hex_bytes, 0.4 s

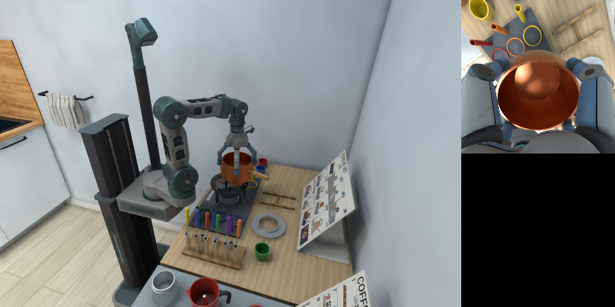R 31 605 984, 1 100 -1, -5 -1 -100, 144, tips 0 -81 157, 81 0 158, 0 81 158, -82 0 158. Base. Camera 1671, 0 49 87, 100 0 0

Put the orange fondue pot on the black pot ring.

6798BF8BA7F083790A31F800800800800800800800800800800800800800800800
